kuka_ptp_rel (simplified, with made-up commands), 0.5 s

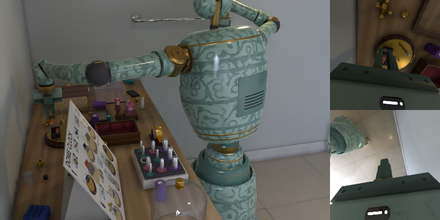R joints 123 75 -82 114 -132 146 -74, 424 -374 1032, -1 1 -100, 86 -52 -1, 0. L joints 141 89 -136 74 124 -94 -10, 423 651 840, 6 -2 -100, -38 -93 0, 13. Torso joints 211. Base. Camera -939 1105 1493, 71 -56 -42, -62 -79 1

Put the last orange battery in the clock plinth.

R: PTP_REL {A1 -0.04, A2 -0.01, A3 -0.03, A4 -0.09, A5 0.00, A6 -0.06, A7 -0.04}
L: PTP_REL {A1 -0.76, A2 6.40, A3 0.74, A4 3.13, A5 -3.56, A6 5.07, A7 -3.62}
L: GRIP(0.1)
